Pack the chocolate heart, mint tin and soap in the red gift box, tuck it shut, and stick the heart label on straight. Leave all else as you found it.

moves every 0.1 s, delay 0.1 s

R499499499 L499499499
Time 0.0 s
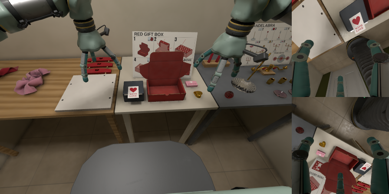C549 R566571340500600500400500494142t500418647i571541647m429541647e620532300 L453574356500600500600500506142t500582647i571459647m429459647e403524306

hold
hold
L500499498
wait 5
R500499499500498500500t500501500i499500500m501500500 L499499499500499498500t500499500i499501500m501501500
R499500500500486500500t500509500i492496500m508496500 L499498501498494488500t500491500i492505500m508505500
R498503501500473500500t500512500i490494500m510494500 L500497504497489477500t500488500i490506500m510506500
R497504502501464500500t500511500i491494500m509494500 L499497506495485468500t500489500i490505500m510505500
R496505502501461499500t500508499i491495499m509495499 L499498506495484466500t500492500i490505500m510505500
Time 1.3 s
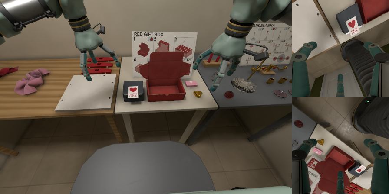C549 R565572340500600500403500474127t500428647i562536647m438536647e619532300 L453574357517599498598484514128t500572647i562464647m438464647e399528305

R496505502501461500500t500506500i491495500m509495500 L499498506494484466500t500494500i490505500m510505500
R497506502500460500500t500505500i491495500m509495500 L501498505494484466500t500495500i491506500m509506500
R498506502500460500500t500506500i490494500m510494500 L501498505494484466500t500495500i491506500m509506500
R498506503500460500500t500507500i490494500m510494500 L501499505495484465500t500493500i490506500m510506500
R497505503500461500500t500508500i490494500m510494500 L501499505495484466500t500492500i490506500m510506500
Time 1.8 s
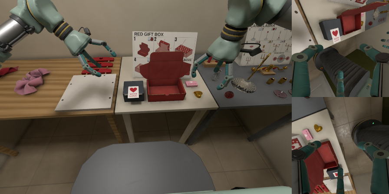C549 R565575342500600500436500423100t500438647i548528647m452528647e619531300 L455573360564577500571441539100t500562647i549472647m451472647e388547300

R497505503500463500500t500508500i490494498m510494498 L501499504495484467500t500491500i490506500m510506500
R498503502500474500500t500508500i490494494m510494494 L501499502496489477500t500492500i490506500m510506500
Rt500508500i490494490m510494490 Lt500492500i489506500m511506500
Rt500508500i495497494m505497494 Lt500492500i489506500m511506500
Rt500512494i496498494m504498494 Lt500489500i489506500m511506500
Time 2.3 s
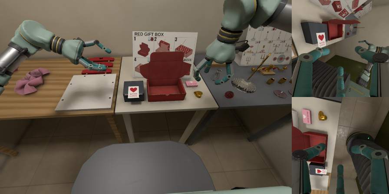C549 R564577343500600500472500404067t500451647i532519639m468519639e619530301 L456572362586550510538424553069t500549647i533481647m467481647e381564293

Rt500512491 Lt500488500i489506500m511506500
Rt500510491i498499497m502499497 Lt500488500i490506500m510506500
Rt500504494 Lt500487500i495503500m505503500
R500498498t500502496 L501498498t500487499i496502499m504502499
R500498497t500501500i498499499m502499499 Lt500493499i498501499
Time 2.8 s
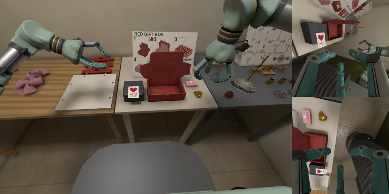C549 R564577343500600500472500404052t500465636i529517635m471517635e618530301 L456572362586550510538424552036t500531647i520488647m480488647e381564293

Rt500501503i495497498m505497498 L501497497t500495498i491505496m509505496
R500498498t500500501i501500500m499500500 Lt500497500i499501500m501501500
Rt500500498i501501501m499501501 L500498498t500497501
Lt500497501i503498502
Ri501501500m499501500 Lt500497498i496502498m504502498
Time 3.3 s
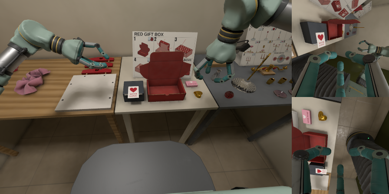C549 R564577343500600500472500404051t500466636i528516635m472516635e619530300 L456571361586550510538424552026t500523647i517490646m483490646e381564293

Lt500499500i501499500m499499500 B502497500
B509490500
B518478500
B528467500
B535457500
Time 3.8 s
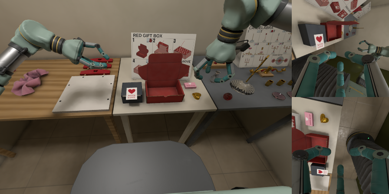C549 R564576344501600500472500404052t500466635i529517634m471517634e619530301 L457571362587549510537423552027t500522647i518489646m482489646e382564293

B540452499
B542450499
B540452499
B536457500
B529465500
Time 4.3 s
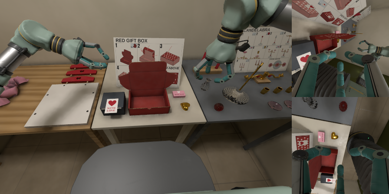C550 R563577343500600499472499404052t500466635i529517634m471517634e616530298 L456572361586550510538424553027t500522647i518489646m482489646e378564290

B521476500
B510488500
hold
hold
hold
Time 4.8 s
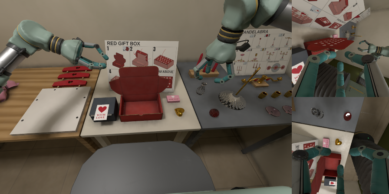C550 R563577342500600500472500404052t500466635i529517634m471517634e618530300 L456571360586550510538424552027t500522647i518489646m482489646e380564291

hold
R503502503500500500500
hold
hold
hold
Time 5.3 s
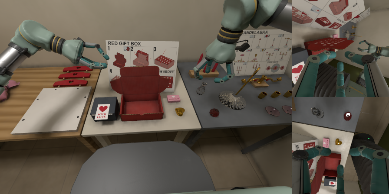C549 R563577343500600500472500404052t500466635i529517634m471517634e618530300 L456572361586550510538424553027t500522647i518489646m482489646e381564292

R492520499500496500500
R486543501500493500500
R481563503500490500500
R480564504500490500500 L501500500
R480563503500489500500
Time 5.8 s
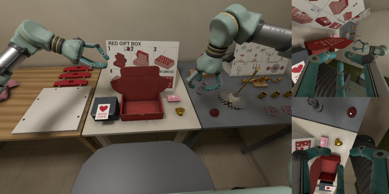C549 R559592344500600500480500402052t500466635i529517634m471517634e617537304 L456572361586550510538424552027t500522647i518489646m482489646e381564293

R480562502500489500500
R480562502501489501500
R481559502501490501500
R487541501501493501500
R494520500
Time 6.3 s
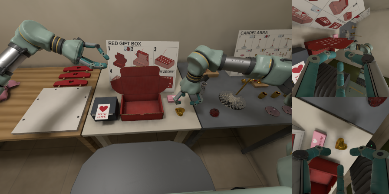C549 R550620346500600500496500400052t500466635i529517634m471517634e612552310 L456572361586550510538424552027t500522647i518489646m482489646e381564293

hold
hold
hold
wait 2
R501498500
hold
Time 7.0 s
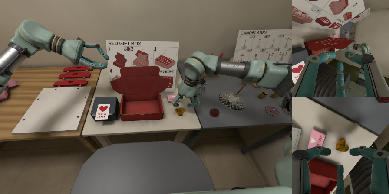C549 R549623346500600500498500400052t500466635i529517634m471517634e610556311 L456572361586550510538424552027t500522647i518489646m482489646e381564293

hold
hold
R499510498
R498521497
R498530496499500499500
R499530496
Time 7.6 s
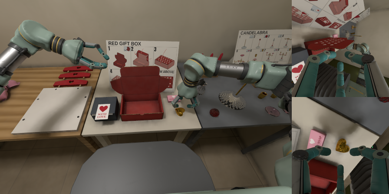C549 R549626346500600500498500400052t500466635i529517634m471517634e610557311 L456572361586550510538424552027t500522647i518489646m482489646e381564293

R499528498
R500525498
R500519499
R501514499t500505498i496498498m504498498
R500510499i496497498m504497498
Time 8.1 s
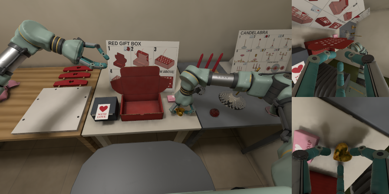C549 R549638345501600499498499400052t500466635i529517634m471517634e608565311 L457572361586550510538424552027t500522647i518489646m482489646e381564293

R500507499i496497498
R500504499t500502499i502501500m504497499
Rm504497500
Rt500498501i498499499m501499499
R501502499t500500501i493496498m503498499
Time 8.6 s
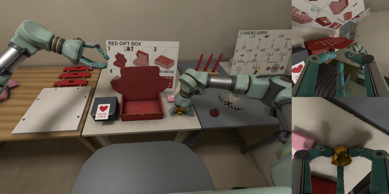C549 R549641345501600500498500400043t500471632i527515632m476514632e608566311 L456572361586550510538424552027t500522647i518489646m482489646e381564293

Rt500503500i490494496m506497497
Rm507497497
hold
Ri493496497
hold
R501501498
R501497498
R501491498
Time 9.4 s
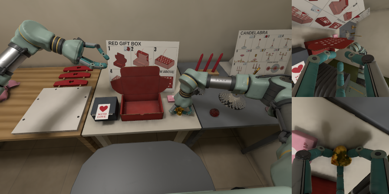C549 R549641345501600500498500400040t500471632i524514632m476513632e608566311 L457572361586550510538424552027t500522647i518489646m482489646e381564293

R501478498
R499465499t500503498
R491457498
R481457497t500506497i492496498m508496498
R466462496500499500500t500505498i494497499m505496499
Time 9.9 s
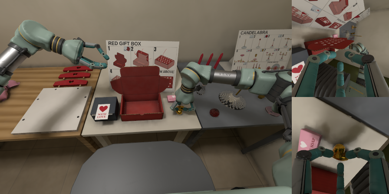C549 R548631345501600500498500400031t500473632i519510629m482511629e609561312 L456572361586550510538424552027t500522647i518489646m482489646e381564293

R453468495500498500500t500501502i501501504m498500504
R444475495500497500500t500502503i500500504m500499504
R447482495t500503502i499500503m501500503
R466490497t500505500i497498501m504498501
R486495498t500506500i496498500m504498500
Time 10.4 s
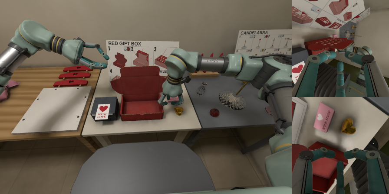C549 R528618343501600500501500400023t500478633i516509633m484509633e595554320 L457572361586550510538424552027t500522647i518489646m482489646e381564293

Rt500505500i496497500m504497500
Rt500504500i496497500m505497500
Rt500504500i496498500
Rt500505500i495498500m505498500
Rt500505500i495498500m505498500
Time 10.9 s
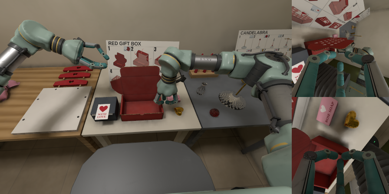C549 R525617343501600500501500400009t500486633i510506633m490505633e591554322 L456572361586550510538424552027t500522647i518489646m482489646e381564293

Rt500505500i495497500m505497500
R505500499t500497500i505503500m495503500
R524504501t500487500i513507499m487508499
R546510504500501500500t500479500i515509499m482511499
R563514506500502501500t500481502i518511502m481511502
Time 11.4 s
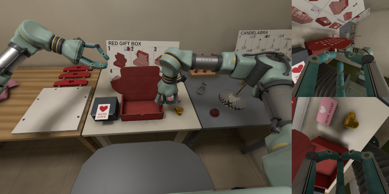C549 R527618343501600500501500400010t500486633i511506633m489506633e593554321 L457572361586550510538424552027t500522647i518489646m482489646e381564293

R564514505500502501500t500488502
R546509502
Rt500498500
R504500500m499500500
hold
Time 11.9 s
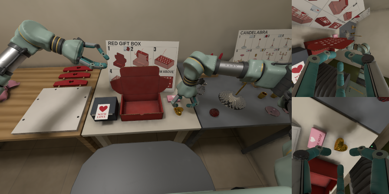C549 R548623345499600500499500400051t500466635i529517635m471517635e609556311 L456571361586550510538424552027t500522647i518489646m482489646e381564293

hold
hold
hold
R498509500501499500500
R496520501501498500500
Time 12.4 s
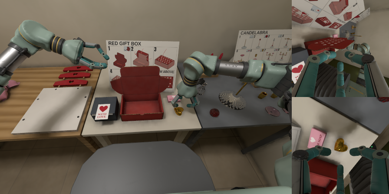C549 R549623345500600500499500400051t500466635i529517635m471517635e610556311 L457572361586550510538424552027t500522647i518489646m482489646e381564293

R495529501
R497529500500498500500
R498526500
R499523499
R500518499
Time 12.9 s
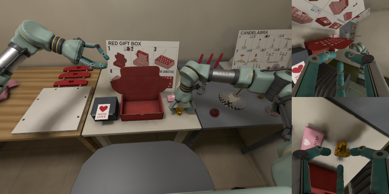C549 R547634346500600500501500400051t500466635i529517635m471517635e608562312 L456572361586550510538424552027t500522647i518489646m482489646e381564293

R501513499t500505498i497498498m504498498
R501508499i496497498
R501506499m504498498
R500502500i501500500m503498499
R500501499m505497499
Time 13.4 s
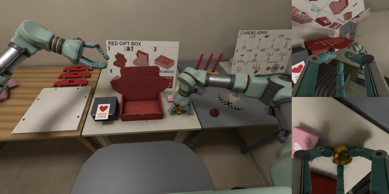C549 R547640346500600500501500400043t500471633i526515633m474515633e607566312 L456572361586550510538424552027t500522647i518489646m482489646e381564293

R500501499t500501500
Rt500497501i497499499m501500499
Rt500499500i494497497m503499498
Rt500500499i493496497
R500500499t500503498i493496497m505497498
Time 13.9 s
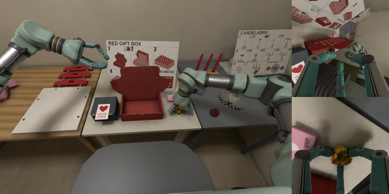C549 R547641346500600500501500400041t500470633i526515632m477513631e607566312 L456572361586550510538424552027t500522647i518489646m482489646e381564293

Ri493497498
hold
Rm505498499
Rt500503499
Rt500504499i493497497m506497498
R501498499i492496497m507497498
R501496499i491496497m508496497
R501493499t500505498i490496496m508496496
R500491499t500504498i493497497m506498497
R500489499
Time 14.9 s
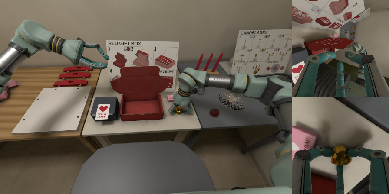C549 R547640346500600500501500400039t500471633i524513632m477512632e607566312 L456572361586550510538424552027t500522647i518489646m482489646e381564293

R500488499
hold
hold
hold
hold
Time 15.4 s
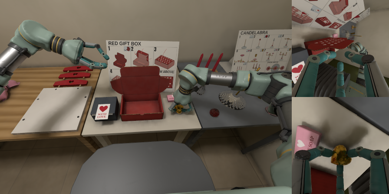C549 R547636346500600500501500400039t500471632i524514632m477512632e607564312 L456572361586550510538424552027t500522647i518489646m482489646e381564293

hold
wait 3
R500488498
R499478498
R495465499t500503499m507498496
R489462498
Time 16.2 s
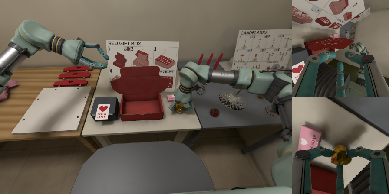C549 R547632346500600500501500400039t500471632i524514632m477512632e608562312 L456572361586550510538424552027t500522647i518489646m482489646e381564293

R477463498
R466469497
R455477497
R450484496
R448491496t500504498i493497497m506497498
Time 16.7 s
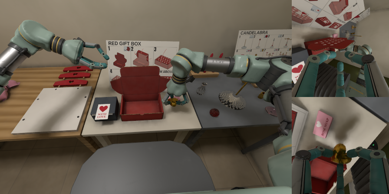C549 R534619345500600501502501400037t500472632i523513632m479512631e601555317 L456572361586550510538424552027t500522647i518489646m482489646e381564293

R447496496
R447499497
R446501496t500504499i494497498
R446502496t500503500i496498500m504498499
R446502496t500501502i501500503m500500503
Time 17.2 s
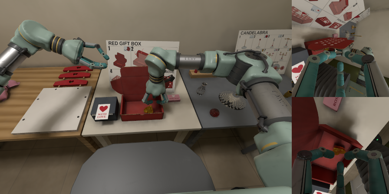C549 R510618344500600500501500400025t500476631i516510629m484509630e580555326 L457572361586550510538424552027t500522647i518489646m482489646e381564293

R449501497t500503502i499499503m501500503
R465500497t500504501i498499502m502499502
Rt500505501i497498501m504498501
Rt500505500i496498500m504498500
Rt500505500i496498500m504498500
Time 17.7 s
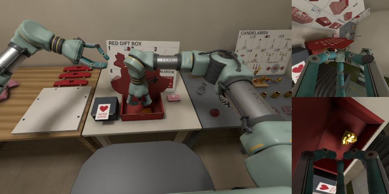C549 R494619343500600500501500400017t500481633i514508632m487507633e563556329 L457572361586550510538424552027t500522647i518489646m482489646e382564293

Rt500505500i496498500m504497500
Rt500504500i496497500m504497500
Rt500504500i496497500m504497500
Rt500505500i496497500m505498500
Rt500505500i496498500m504498500
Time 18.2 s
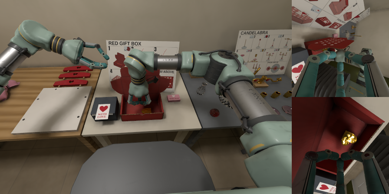C549 R494619343500600500501500400004t500488633i508505633m493504633e563556329 L457572361586550510538424552027t500522647i518489646m482489646e382564293

R503498499t500499500i502502500m497502500
R518494499501505501500t500489500i511507499m488507499
R538488500501512501500t500484500i518511499m482511499
R556484501502518502500t500479504i523513507m477514507
R562482501502519502500t500478511i520511512m480512512
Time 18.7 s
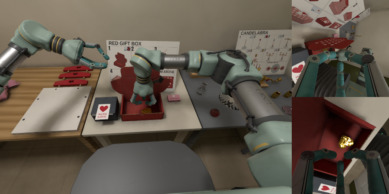C549 R501617343499600501493501400028t500478633i519511633m481511633e568555328 L457572361586550510538424552027t500522647i518489646m482489646e382564293

R563482500502519502500t500471513i521512512m478512512
R562482500502519501500t500476509i517510507m482510507
R561482501502519501500i513508503m487508503
R559483501502519501500m493504501
R544487500501514501500
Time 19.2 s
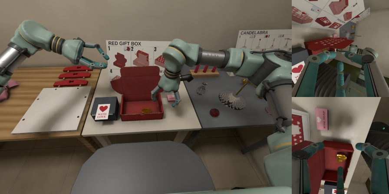C549 R528609344497600506464504407092t500445647i546527646m454527646e594552321 L456572361586550510538424552027t500522647i518489646m482489646e381564293

R524493499
hold
hold
hold
hold
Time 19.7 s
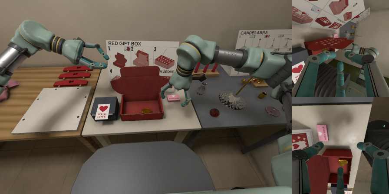C549 R537607345497600506456504411096t500444647i548528646m452528647e604551315 L456572361586550510538424552027t500522647i518489646m482489646e381564293

Rt500497501i503501501m497502501
Rt500490502i509505502m490506502
Rt500483501i516509501m483510501
Rt500482500i517510500m482510499
Rt500485498i514508498m487508498
hold
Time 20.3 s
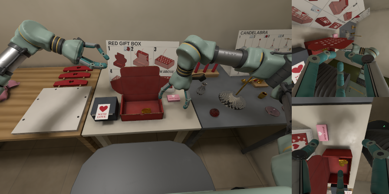C549 R537607345497600506456504410131t500427648i563536648m436537648e604551315 L457572361586550510538424552027t500522647i518489646m482489646e381564293

Rt500495499i503502499
Rt500498500
R502498500t500503500i497499500m502499500
R514497506501503501500t500513500i490494500m509494500
R531495515502507502500i489494500m510494500
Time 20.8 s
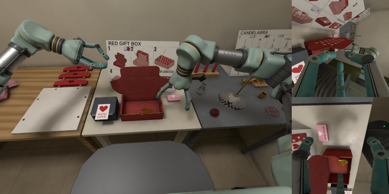C549 R537607345497600506456504410142t500419647i570541647m430541647e604551315 L456572361586550510538424552027t500522647i518489646m482489646e381564293

R545494522503511502500t500510500i490494500m509494500
R549494525503512502500t500506500i490494500m509495500
R547495528503511502500t500505500i490494500m509495500
R543495531502511502500t500505500i490494500m509495500
R536496536502511502500t500506500i490494500m509495500
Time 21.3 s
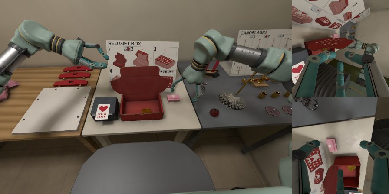C549 R553605354496599510444506418111t500434647i553531647m445532647e614551308 L456572361586550510538424552027t500522647i518489646m482489646e381564293

R529497541503511503500t500507500i490494500m509494500
R524499546503511503500t500508500i490494500m509494500
R520500548503511503500t500508500i496498500m510494500
R516501548503511502500t500509500i496498500m504498500
R513501547503511502500t500508500i497498500m505498500
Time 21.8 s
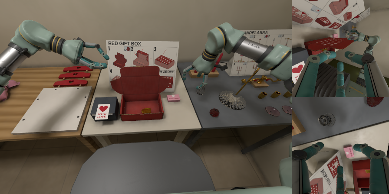C549 R567605373493599514430505429083t500445647i540523647m458524647e613551309 L456572361586550510538424552027t500522647i518489646m482489646e381564293

R509501549503511502500t500509500m503498500
R506500553503511503500t500501499i496498499m505497499
R502500542503508502500t500503500i499499500m502499500
R500499523502505501500t500503499i496498499m504498499
Rt500501500i501500500m499501500
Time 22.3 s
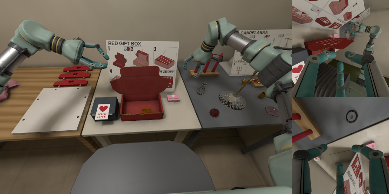C549 R571606395491598518419504441070t500454647i536521646m464520647e599552318 L456572361586550510538424552027t500522647i518489646m482489646e381564293

R500498499t500503500
hold
Ri501501500
R500499498
R501499498 B500500501
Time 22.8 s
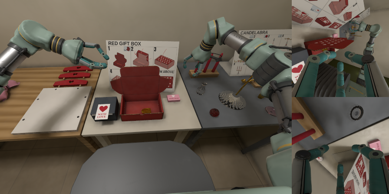C549 R571606397492598519418504442068t500458647i536521646m464521647e598552319 L456571361586550510538424552027t500522647i518489646m482489646e381564293

R502498497 B500499503
R503498496500501500500 B500498504
R504498495 B500498505
R506499495500502500500 B500498506
R507499494 B500497507
